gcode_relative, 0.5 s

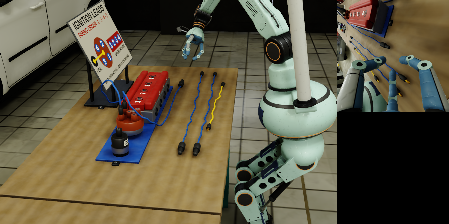R 385 -215 100, 20 71 -67, -18 -65 -74, 35, tips 0 -25 146, 22 13 147, -22 13 147. Base. Camera 130 1872 770, 16 -89 -42, -99 -16 -3

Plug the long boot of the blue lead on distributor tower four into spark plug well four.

G91 G1 X27.0 Y8.3 Z2.6 A0.0 B0.0 C0.3 S35.1
